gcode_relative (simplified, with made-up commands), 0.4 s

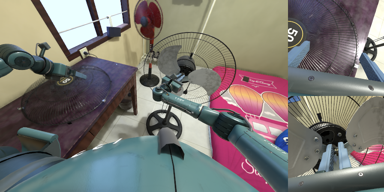R 623 -111 879, 81 -58 3, -58 -81 -1, 12. L 438 458 932, 61 -2 -79, 1 -100 4, 110. Base. Head 11 49. Camera 106 16 1245, 65 13 -75, 20 -98 0

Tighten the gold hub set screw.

T1 G91 G1 X-0.3 Y-0.3 Z-0.1 A0.0 B-0.1 C0.0 S26.8
